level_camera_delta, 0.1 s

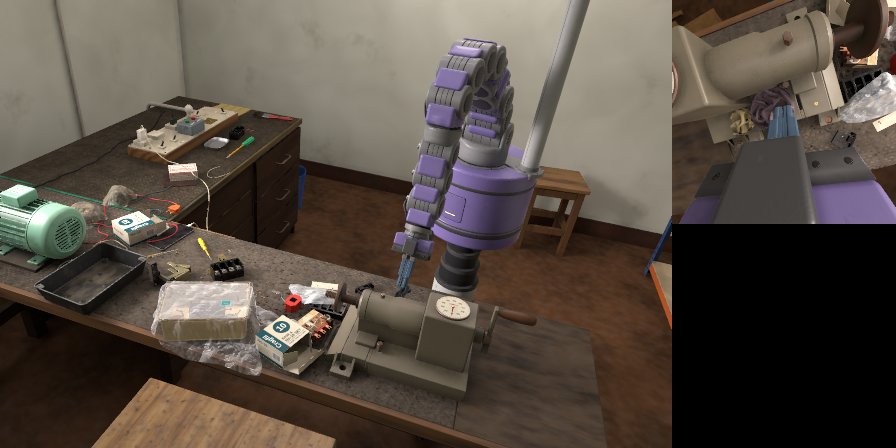R 230 779 1022, -20 88 -42, -90 0 44, 1. Base. Camera 938, 4 52 86, 100 -7 0

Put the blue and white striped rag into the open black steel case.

R472486522500514496499 B500500500
